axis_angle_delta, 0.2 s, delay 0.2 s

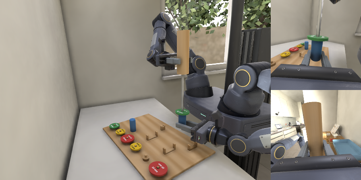R 338 140 370, -13 99 0, 99 13 0, 44. L 340 132 100, 48 -88 0, -88 -48 0, 31. Base. Camera 669 693 438, -23 -94 -27, -97 25 -7

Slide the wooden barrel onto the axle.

right position: 0.0 0.1 -4.6; rotation: 0.46 0.85 -0.27 0.1; gripper: 3.4
left position: 0.0 0.0 0.0; gripper: 0.0
base: 0.0 0.0 0.0
